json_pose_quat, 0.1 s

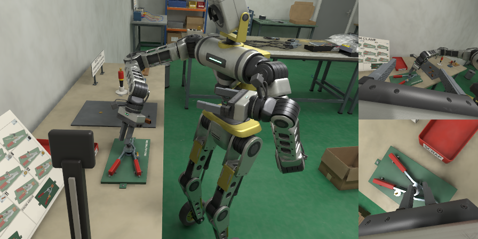R 483 -67 71, 38 10 -92, 26 -96 0, 23. L 330 241 347, 41 -91 -7, -91 -41 2, 110. Base. Camera 802 756 648, -51 -72 -48, -83 55 6
{"right": {"position": [0.483, -0.067, 0.071], "rotation": [0.025, -0.971, -0.131, -0.197], "gripper": 0.023}, "left": {"position": [0.330, 0.241, 0.347], "rotation": [0.376, 0.618, -0.390, 0.569], "gripper": 0.110}, "base": [0.000, 0.000, 0.000]}

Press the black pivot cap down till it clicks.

{"right": {"position": [0.484, -0.067, 0.051], "rotation": [0.022, -0.972, -0.131, -0.191], "gripper": 0.024}, "left": {"position": [0.332, 0.241, 0.346], "rotation": [0.377, 0.619, -0.390, 0.568]}}
